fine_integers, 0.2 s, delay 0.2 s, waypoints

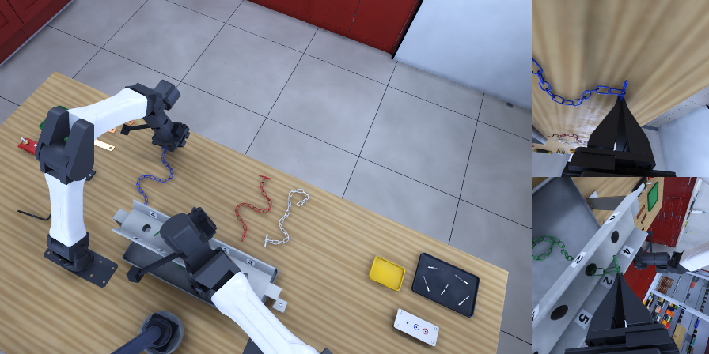R 210 76 994, 52 61 -60, 15 63 76, 2. L 465 267 813, 6 -33 -94, 99 17 0, 2. Camera 54 -198 1788, 42 14 -90, 42 -90 6
20978,7561,99351,4962,24331,10857,239,46549,26677,81343,18460,21840,-3225,246

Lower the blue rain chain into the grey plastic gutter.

20967,7544,99324,4961,24338,10849,0,46559,26687,81339,18477,21842,-3050,0
